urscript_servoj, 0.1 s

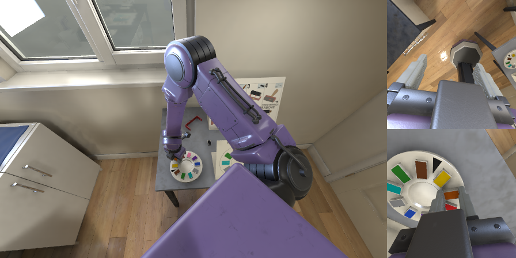R joints 121 1 9 114 128 12 123, 399 -196 34, 0 0 -100, 96 28 0, 29. L joints 170 -4 -13 99 31 -85 10, 468 310 437, 0 0 -100, 0 -100 0, 94. Torso joints 790. Base. Head -42 54. Camera 105 -49 736, 44 -39 -81, -67 -74 0
servoj([2.1070, 0.0118, 0.1517, 1.9957, 2.2379, 0.2084, 2.1431]) # right
rq_move(176) # right
servoj([2.9598, -0.0693, -0.2283, 1.7355, 0.5411, -1.4780, 0.1778]) # left
rq_move(0) # left
set_torso([0.790])
set_base([0.000, 0.000, 0.0000])
set_head([-0.7314, 0.9424])

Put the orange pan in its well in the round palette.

servoj([2.0926, 0.0047, 0.1477, 1.9862, 2.2389, 0.1992, 2.1498]) # right
rq_move(187) # right
set_base([0.000, 0.000, 0.0003])
set_head([-0.7303, 0.9424])
